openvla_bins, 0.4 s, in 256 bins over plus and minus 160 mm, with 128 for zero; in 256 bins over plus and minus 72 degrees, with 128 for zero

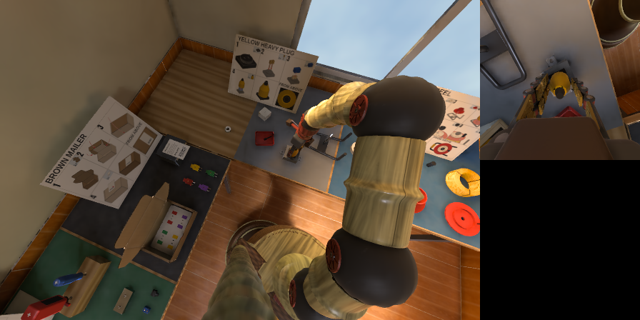R 267 -46 956, 0 36 93, -71 66 -25, 52. Base. Camera 1720, 0 -36 -93

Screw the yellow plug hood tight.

128 128 128 128 99 53 100 128 128 128
